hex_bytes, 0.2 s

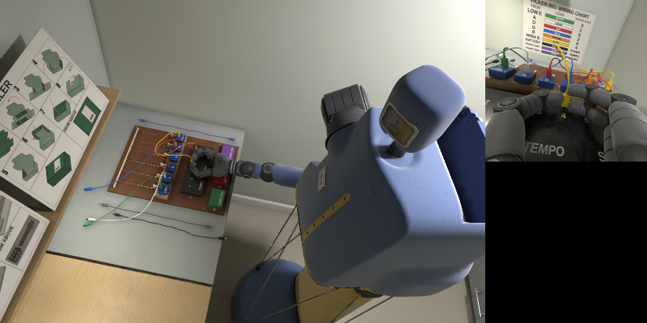R -54 1491 967, -97 13 20, 17 -17 97, 4, tips 0 -15 159, 15 11 161, -15 13 161. Base. Camera 1557, 10 83 55, 99 -12 0

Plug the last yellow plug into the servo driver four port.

7F08047FD7FC7FF820FFF800800800800800800800800800800800800
